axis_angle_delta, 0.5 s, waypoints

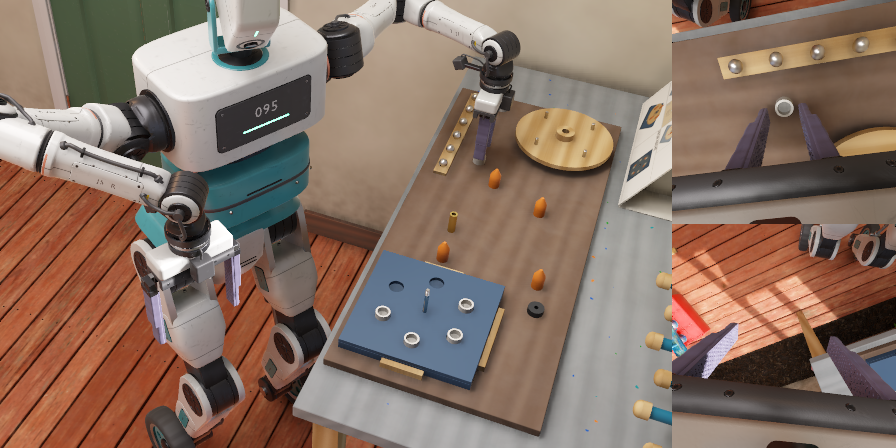R 350 -280 181, 0 0 -100, 0 100 0, 128. L 204 547 61, 0 0 -100, -50 87 0, 42. Base. Camera 1240 -733 1312, -56 47 -68, 61 79 4

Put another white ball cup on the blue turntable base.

right position: 0.0 0.0 0.0
left position: -0.2 0.0 -1.0; rotation: 0.95 -0.30 0.09 0.1
base: 0.0 0.0 0.0
